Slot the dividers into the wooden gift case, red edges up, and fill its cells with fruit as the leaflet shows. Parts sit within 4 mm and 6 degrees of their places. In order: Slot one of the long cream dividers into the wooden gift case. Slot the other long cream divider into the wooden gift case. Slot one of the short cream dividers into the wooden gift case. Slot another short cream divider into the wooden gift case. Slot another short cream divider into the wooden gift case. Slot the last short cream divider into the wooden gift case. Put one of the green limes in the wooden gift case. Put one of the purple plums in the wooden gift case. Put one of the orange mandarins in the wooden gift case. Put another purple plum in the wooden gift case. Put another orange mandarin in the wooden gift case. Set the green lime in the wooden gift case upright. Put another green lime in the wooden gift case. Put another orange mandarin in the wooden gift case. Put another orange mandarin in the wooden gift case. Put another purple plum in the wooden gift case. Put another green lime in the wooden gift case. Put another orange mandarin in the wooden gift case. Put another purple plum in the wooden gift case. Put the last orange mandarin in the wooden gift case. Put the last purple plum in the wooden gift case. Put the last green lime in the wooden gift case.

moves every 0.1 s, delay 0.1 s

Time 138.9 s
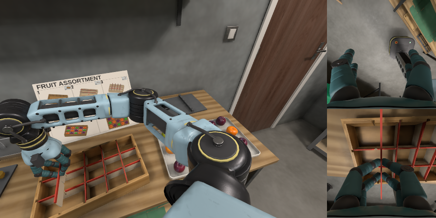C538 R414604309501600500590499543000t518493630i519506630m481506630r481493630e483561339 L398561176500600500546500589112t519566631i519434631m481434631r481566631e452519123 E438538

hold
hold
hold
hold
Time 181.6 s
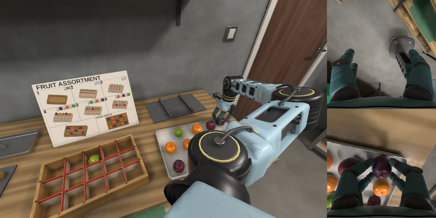C538 R579624395500600500588500548028t519478631i519522632m481524632r481477632e582548322 L397561176500600500546500589112t519566631i519434631m481434631r481566631e450519123 E438538

Rt500506498i500491497m500489497r500511497
hold
Rr500511497
hold
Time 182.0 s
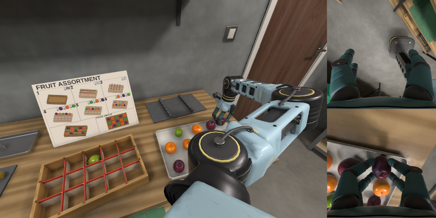C538 R579624395500600500588500548025t519480630i519520631m481523631r481479631e582548322 L397561176500600500546500589112t519566631i519434631m481434631r481566631e450519123 E438538

hold
R499488499
R499475499e503496494
R499459499
R496449499500499500500t499505499i500492498m500489497r500511497
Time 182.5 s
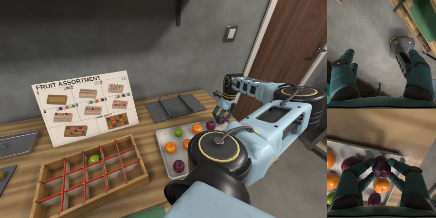C538 R579618395500600500588500548024t519480630i519520631m481522631r481479631e582547320 L397561176500600500546500589112t519566631i519434631m481434631r481566631e450519123 E438538

R483449496500496500500t499506498i500490497m500488496r500512496
R467456492500492500500t500507498i500489497m500487496r500513496
R449470489500488500500
R437484486500485500500e500495498
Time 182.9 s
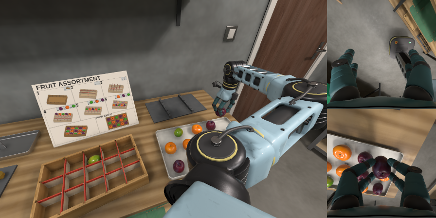C538 R571605394500600500585500553023t519481630i519520631m481522631r481479631e583542318 L397561176500600500546500589112t519566631i519434631m481434631r481566631e450519123 E438538

R429493485500484501500e497499505
R426498484499483501500e495501509
R425500483499483501500e492501514
R425500483499483501500e490502517
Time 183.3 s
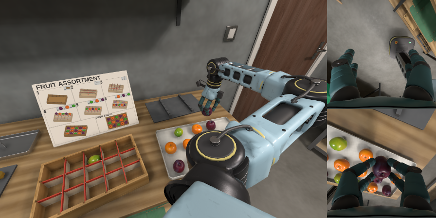C538 R550603389500600501574500567023t519481630i519519631m481522631r481479631e582542320 L397561176500600500546500589112t519566631i519434631m481434631r481566631e450519123 E438538

R425500483500482501500e486503522
R424500483500482501500e483504525
R424500482500482501500e479506529
R425500482500483501500e476508531
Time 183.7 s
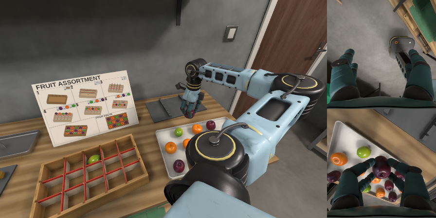C538 R526603384500600501560499580022t519481630i519519631m481522631r481479631e577542327 L397560176500600500546500589112t519566631i519434631m481434631r481566631e450519123 E438538

R425500481499483501500
R426500480500483501500
R427500478500482501500
R428500476500482501500
